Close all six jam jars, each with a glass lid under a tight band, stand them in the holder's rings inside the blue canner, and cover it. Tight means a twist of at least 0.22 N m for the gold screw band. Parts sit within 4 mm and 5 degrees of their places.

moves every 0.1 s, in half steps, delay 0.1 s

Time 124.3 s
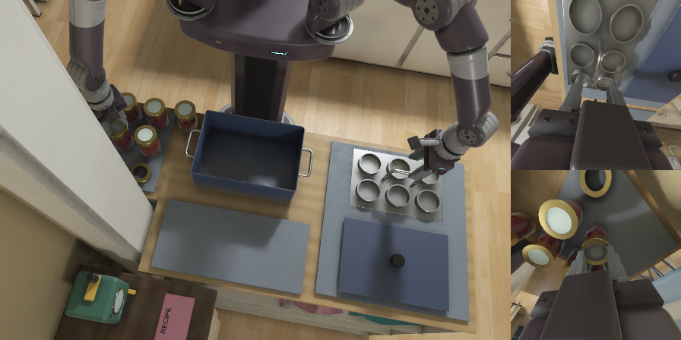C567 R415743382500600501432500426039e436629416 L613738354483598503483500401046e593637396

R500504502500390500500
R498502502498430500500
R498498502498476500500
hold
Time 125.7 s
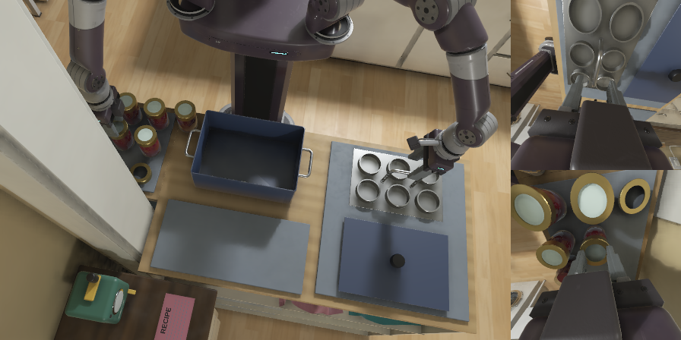C567 R415744382500600500489500401039e436630415 L613738354483598503483500401046e593637396

R500506502500594500500
R500506502500614500500
R500506502500618500500 L498498502
R500506502500620498500
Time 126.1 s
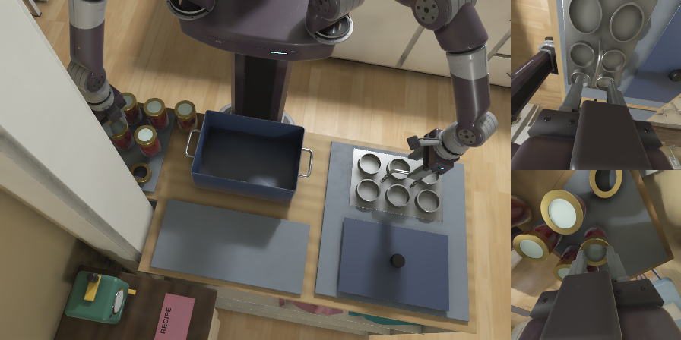C567 R415744383500600500429500430039e436630415 L613738354483598503483500401046e593637396

R500506502500622500500
R500506502500622500500
R500506502500618500500
R498506502500618498500
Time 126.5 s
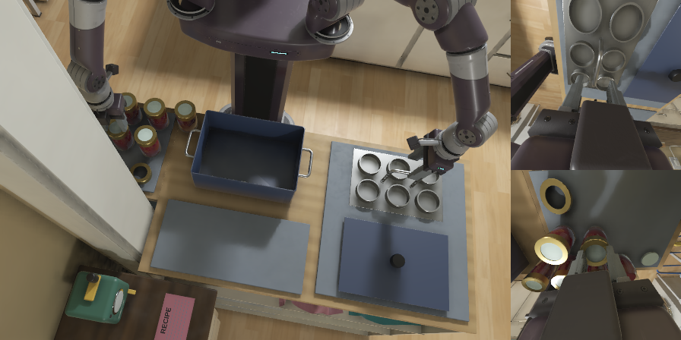C567 R415744383500600500401500513039e436630415 L613738354483598503483500401046e593637396

R498506502500620500500
R500508502500620500500
R500508502500618500500
R498510502500620500500
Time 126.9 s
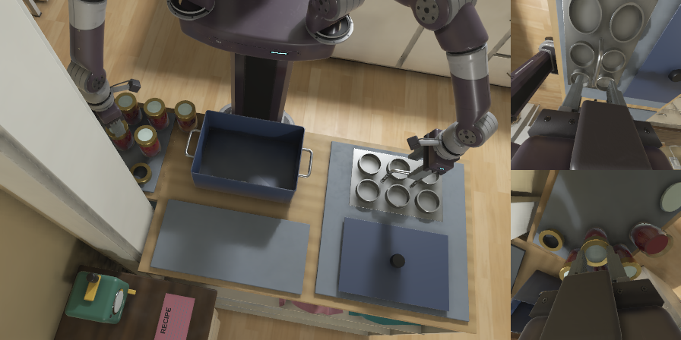C567 R415744382500600500458500591039e436630415 L613738354483598503483500401046e593637396

R498514502500620500500
R498518502500618500500
R498520502500618500500
R498524502500618500500
